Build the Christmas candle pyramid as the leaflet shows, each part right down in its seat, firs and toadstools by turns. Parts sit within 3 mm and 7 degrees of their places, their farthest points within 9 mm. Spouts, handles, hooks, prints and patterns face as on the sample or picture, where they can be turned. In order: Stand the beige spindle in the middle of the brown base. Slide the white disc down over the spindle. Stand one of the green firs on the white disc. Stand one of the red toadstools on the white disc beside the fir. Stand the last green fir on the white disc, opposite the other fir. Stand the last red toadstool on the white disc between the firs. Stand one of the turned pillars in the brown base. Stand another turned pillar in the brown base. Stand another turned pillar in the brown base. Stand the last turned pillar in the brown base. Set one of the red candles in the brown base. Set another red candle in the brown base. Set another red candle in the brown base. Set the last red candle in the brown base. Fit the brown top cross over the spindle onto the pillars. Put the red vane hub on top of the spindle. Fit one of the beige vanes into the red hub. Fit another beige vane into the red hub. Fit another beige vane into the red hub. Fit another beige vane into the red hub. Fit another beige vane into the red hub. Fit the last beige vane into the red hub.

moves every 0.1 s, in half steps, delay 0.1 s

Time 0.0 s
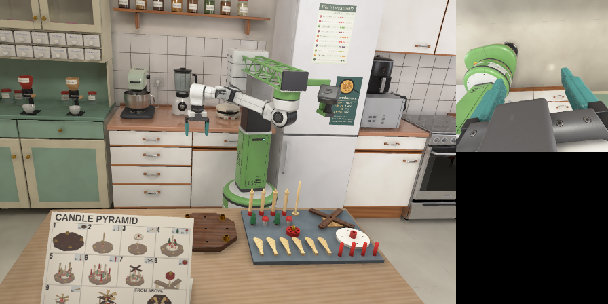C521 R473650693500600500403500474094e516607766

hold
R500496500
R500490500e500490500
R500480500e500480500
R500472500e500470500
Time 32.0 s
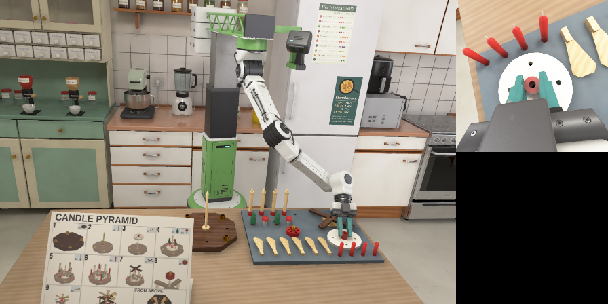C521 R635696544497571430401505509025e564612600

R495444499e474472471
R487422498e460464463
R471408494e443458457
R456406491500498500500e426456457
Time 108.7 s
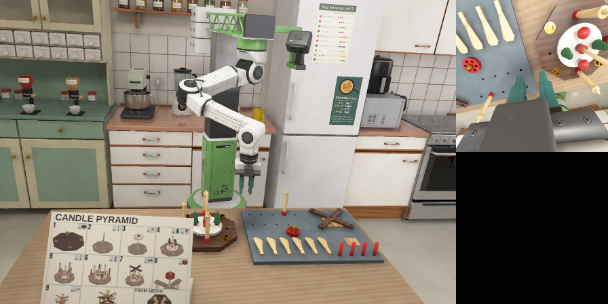C521 R537657554500600500400500496024e472576605

R592502567502496499500e529518478
R591502569500496500500e533520476
R590502570500496500500e539524475
R586502572e545526474
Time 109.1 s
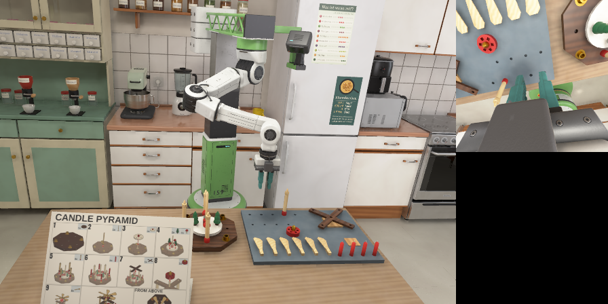C521 R557658568499600500400499494024e479580600

R585502575502496499500e547524473
R584502576e556528472
R582504573500498500500e557528474
R566520561499498498500e552530481
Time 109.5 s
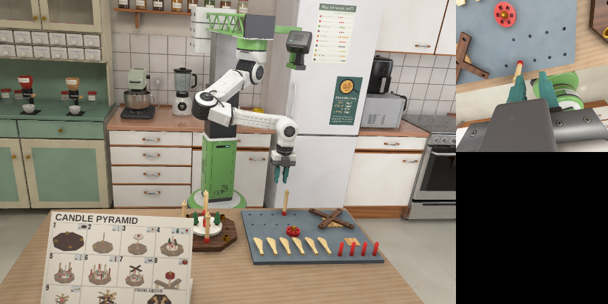C521 R573658582500600500400500492024e487585596

R547534545e542536492
R527538526
R511532510
R501518502
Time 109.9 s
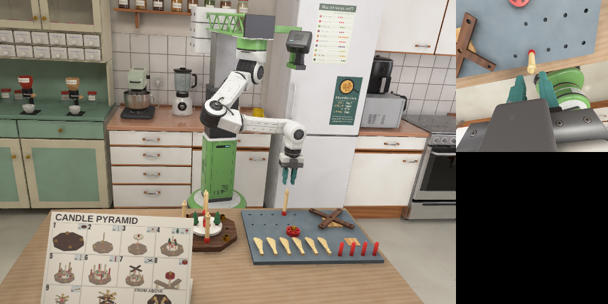C521 R581665591500600500400500491024e496592593

R500506500
hold
hold
R498506501500498500500
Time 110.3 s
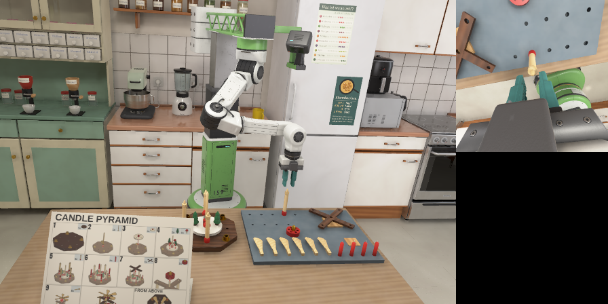C521 R582666591500600500400500491024e497593594

R498514501
R500524500
R500532500
R500528500
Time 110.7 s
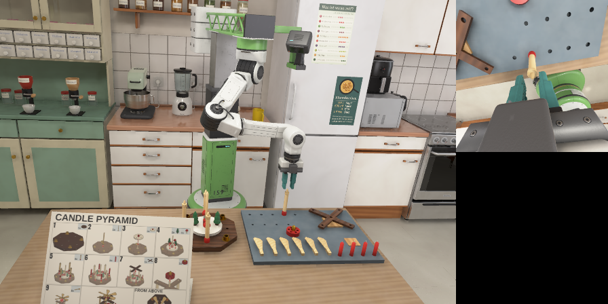C521 R581671591500600500400500490024e497596595

R500518500
R500508500
hold
hold
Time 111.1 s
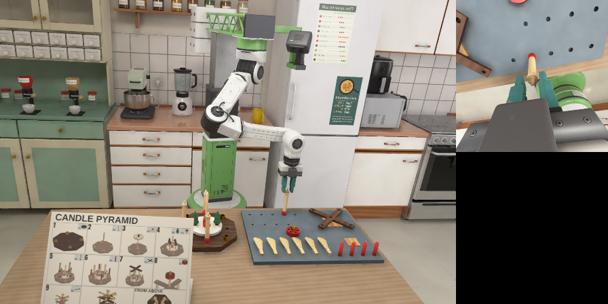C521 R581674591500600500400500490024e497597595

R500500500500500500475
hold
hold
hold
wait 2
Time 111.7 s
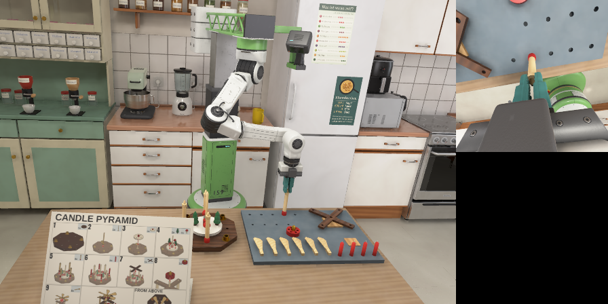C521 R581674591500600500400500490008e497597595

R500496500
R500486500
R498472501e498480492
R494446497
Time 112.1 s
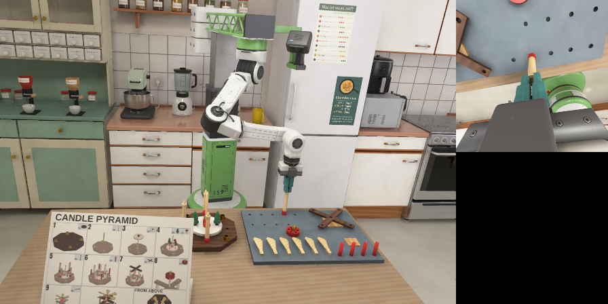C521 R581672591500600500400500490007e497595595

R486428487
R467430471501502502500
R447446457501504502500
R428472445500504500500e442460520
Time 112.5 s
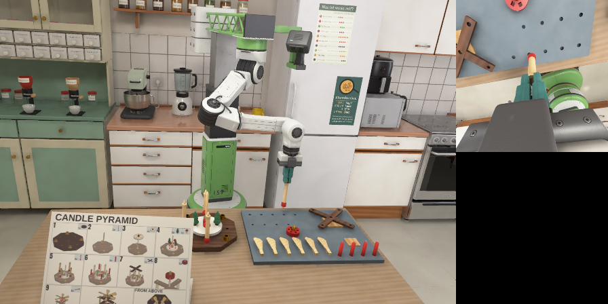C521 R576659587500600500400500491007e490586595

R418492439500504500500e440468528
R411500438500504500500e440474535
R406502442500504500500e442476539
R403502448500504500500e444476539
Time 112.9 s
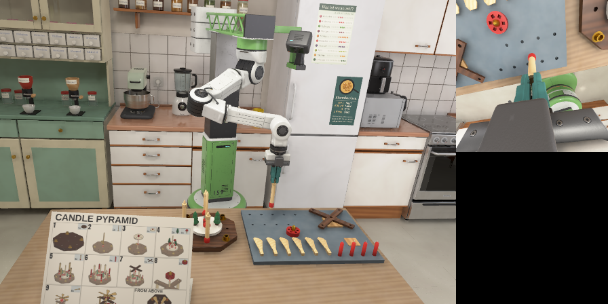C521 R561657575500600500400500494007e480581600

R402500451500504500500e449476539
R401500453498504501500e455478538
R401500453498504501500
R402500455500504500500
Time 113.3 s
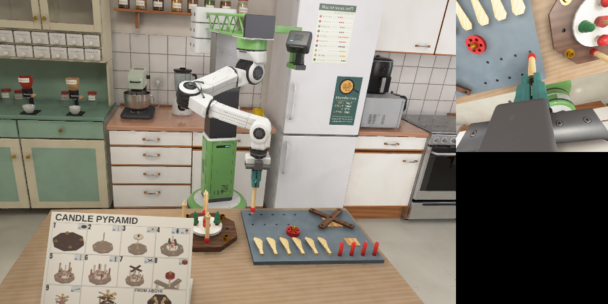C521 R540657564500600500400500497008e469576608

R407504459500504500500
R426524469e483500522
R449542481501502502500e496512509
R473542490e502518503
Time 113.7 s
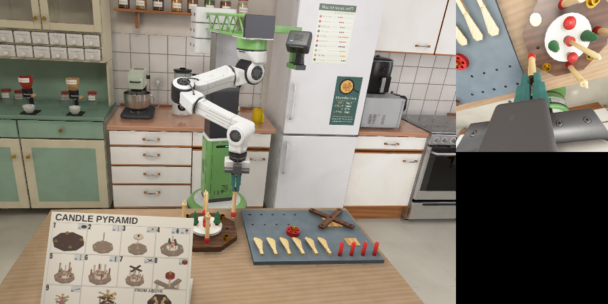C521 R521659556500600500400500499008e463575615

R489532497498502501500
R497518499
hold
hold
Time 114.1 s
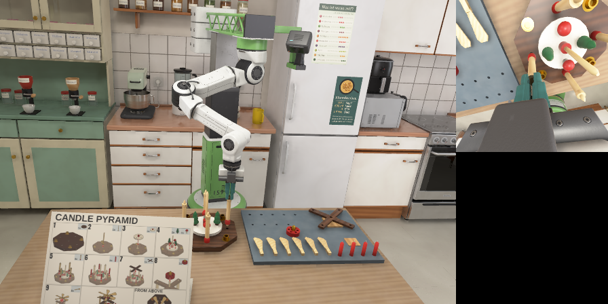C521 R517666554500600500400500501008e463579615

hold
R503506501
R503514501
R500518500
R500518500
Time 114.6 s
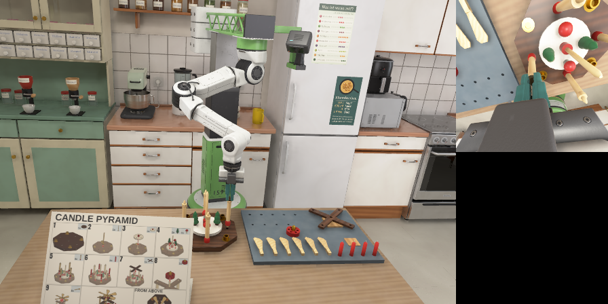C521 R518668555500600500400500500008e464580615

R500520500
R501520502
R500526504
R500528504
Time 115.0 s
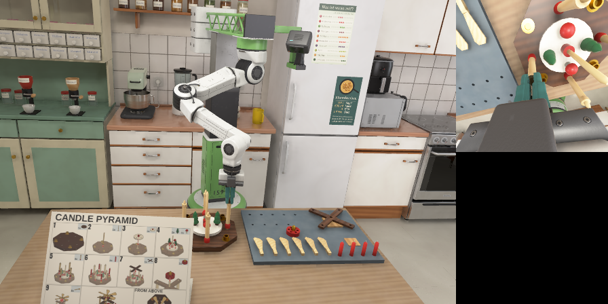C521 R517671554500600500400500500008e465582615

R500522504502500499500
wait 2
R499512503
R501508502
R501504502
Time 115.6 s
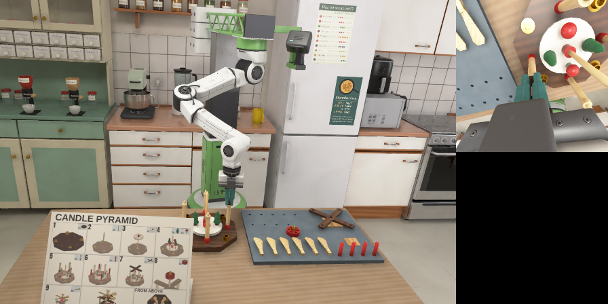C521 R517672554500600500400500500008e465583615

R501500502502500499514
R500498500
hold
hold
hold
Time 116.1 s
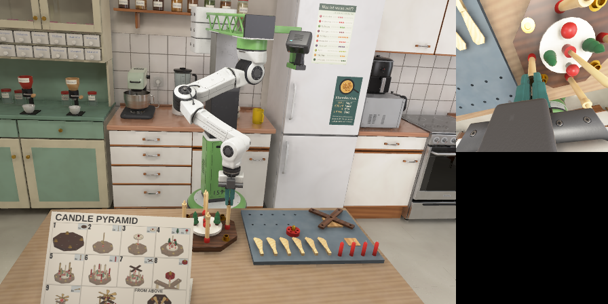C521 R517672554500600500400500500008e465583615

hold
hold
hold
R501498502
R501490502
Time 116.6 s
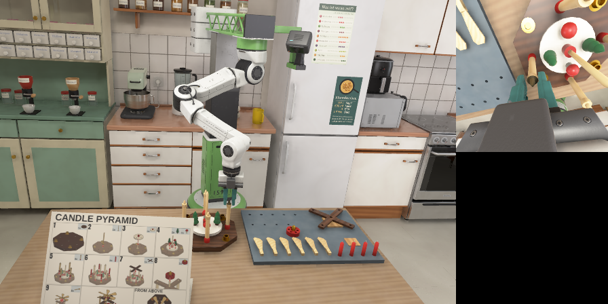C521 R517672554500600500400500500022e465583615

R500478500e495480499
R500460500
R500448500
R498454501
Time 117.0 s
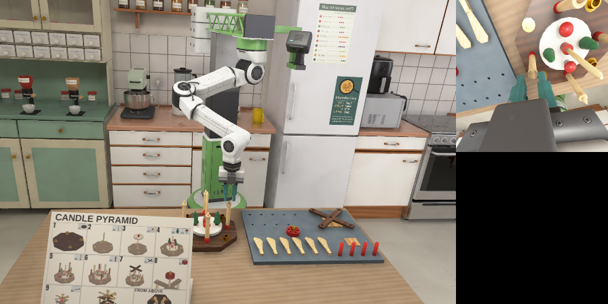C521 R518666554500600500400500500022e464579615

R500470500
R500486500
hold
hold
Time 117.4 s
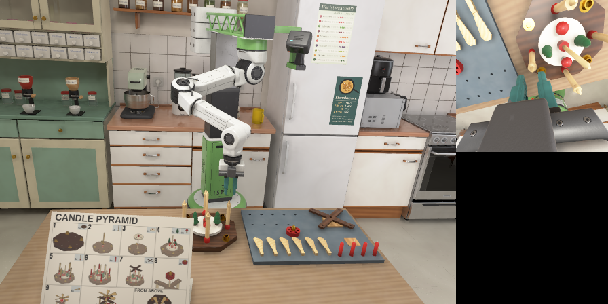C521 R517661554500600500400500500022e463576615

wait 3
B505499500
B512497500
B520496500
B526495500
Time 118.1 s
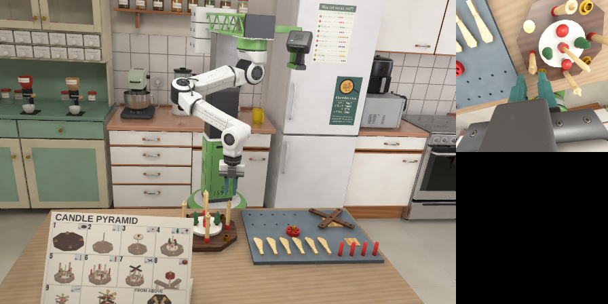C521 R518661551500600500400500500022e463576610

B530494500
B532493500
B530494500
B526495500
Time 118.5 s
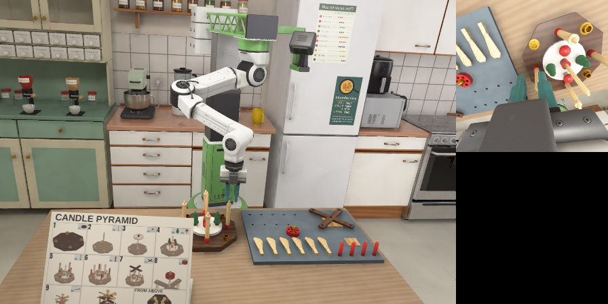C521 R519661537500600500400500500022e465576596

B520496500
B512497500
hold
hold
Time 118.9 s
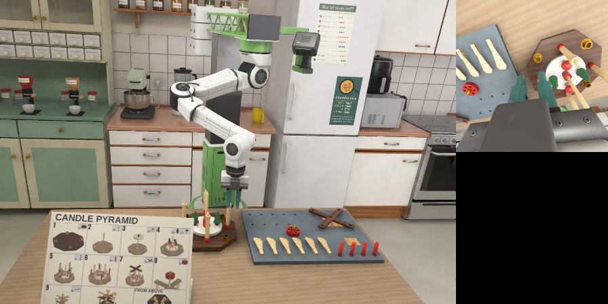C521 R520661529500600501400500500022e465576591

R501498502
hold
hold
hold
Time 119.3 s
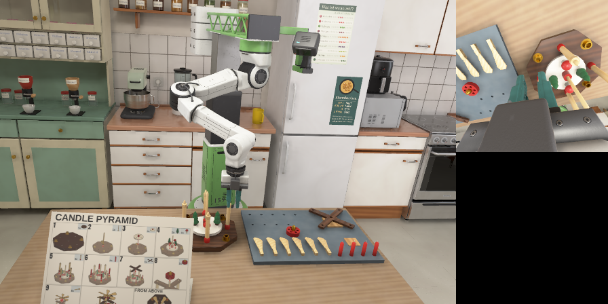C521 R520661530500600500400500500022e465576591

R500506500e500506500
R500520500e500520500
R500536500e500536500
R500548500e500548500
R501552502e500552500
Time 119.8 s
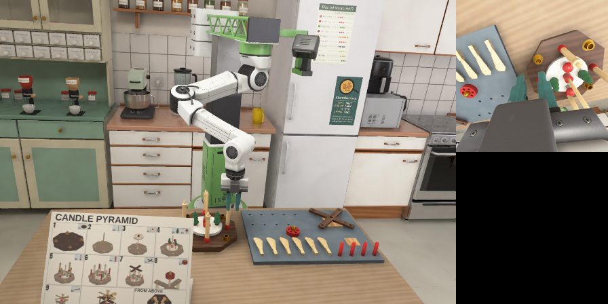C521 R520665530500600500400500500022e465580590

R501552502e500550500
R500544500e500544500
R500530500e498534501
Re498520501
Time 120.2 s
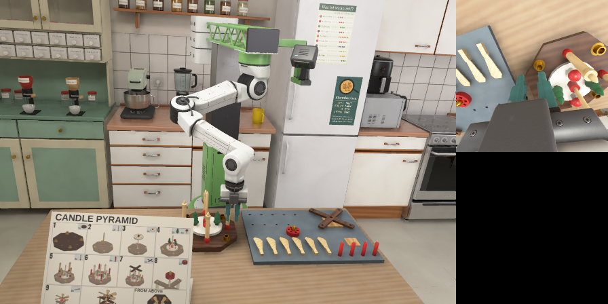C521 R520676530500600501400500500022e465590590

hold
hold
hold
R500502500
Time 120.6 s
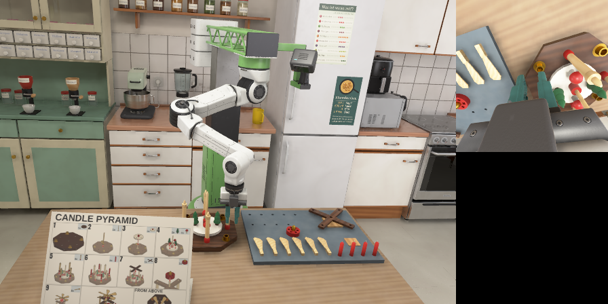C521 R520677530500600500400500500022e465593591

R500498500
R500488500
R504474500500500500504
R521460497
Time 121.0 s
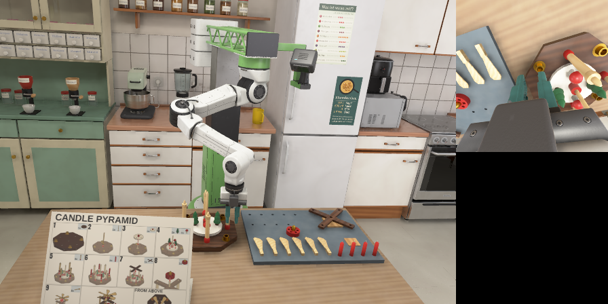C521 R520676530500600500400500500022e465592591

R542452492e516472472
R568466486500498500500e534482455
R591488482500496500500e549504446
R603502482e565512437
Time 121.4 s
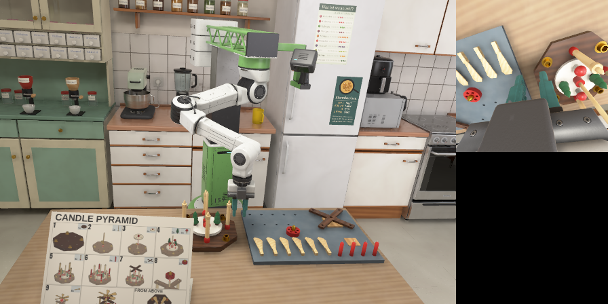C521 R531668527500600500400500499026e471589582

R607506481500498500500
R610508482
R609508485500496500500
R608508486e580512451
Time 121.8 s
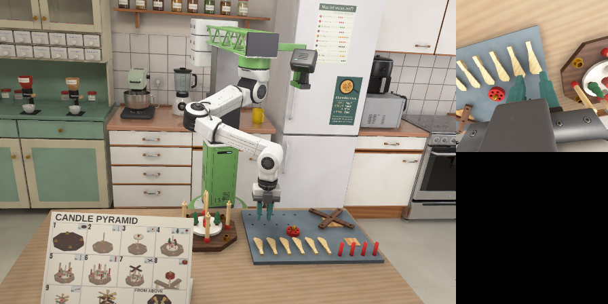C521 R554670523500600501400500498026e487592570

R610508487499496498500e586508452
R611506488e589508458
R609506492498498501500e592508463
R608506495498498501500e591508470
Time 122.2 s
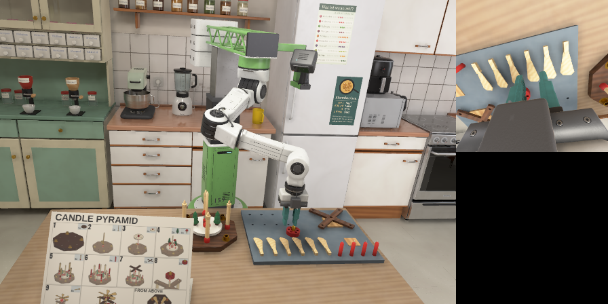C521 R578671521500600501400500495026e507594560

R609506497499496498500e596512474
R610504498499496498500e597510480
R610506503e600508486
R610506506500498500500e602504492
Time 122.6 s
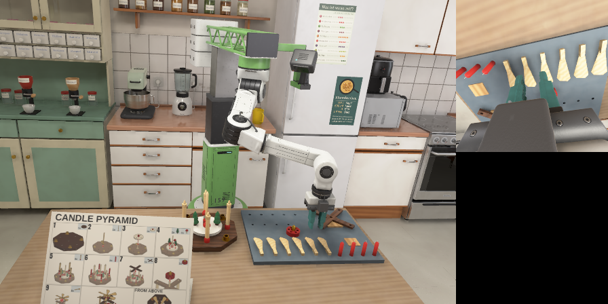C521 R601673520500600500400500493026e528596556

R604510507500496500500
R583526507
R558540508
R530540503
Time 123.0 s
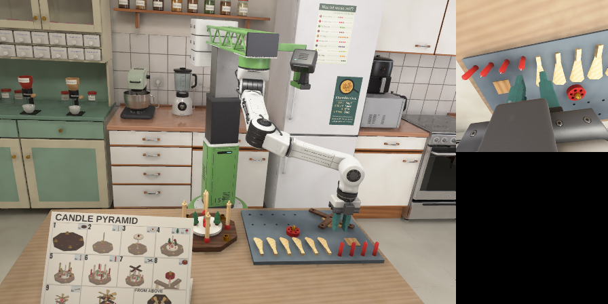C521 R620676522500600501400500491026e544598556

R512532500
R502518499
hold
hold
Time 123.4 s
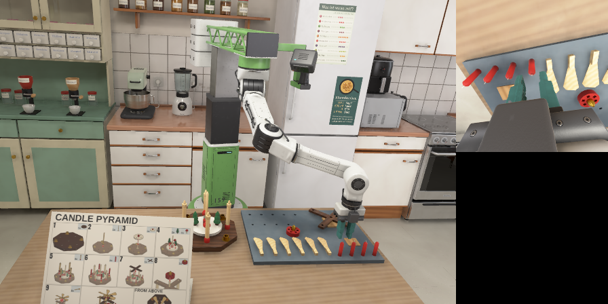C521 R624683522500600501400500491026e549602558

hold
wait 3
R498500501
hold
hold
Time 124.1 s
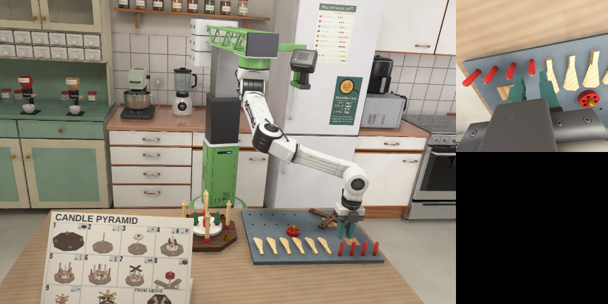C521 R624683522500600500400500491026e548602558

hold
R501508502
R501520502
R501538502e508512507
R501550502
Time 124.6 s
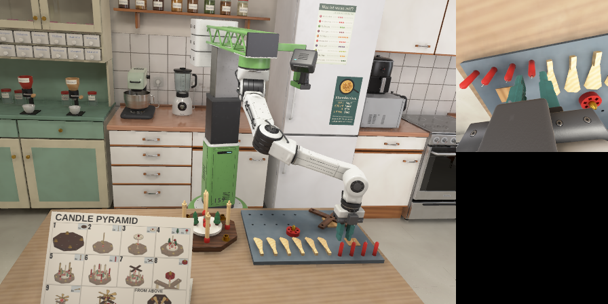C521 R624686522500600500400500491026e549604558

R500544500
R500530500
R500514500
hold
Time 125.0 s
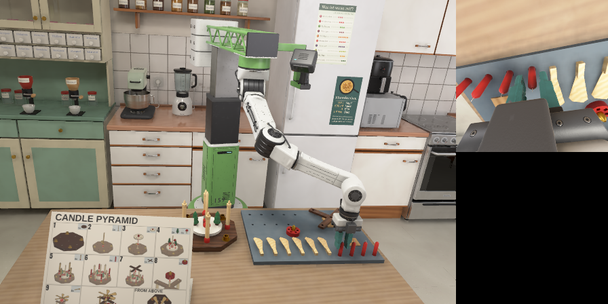C521 R624694522500600500400500491026e552608560

hold
R500498500499500498474
hold
hold
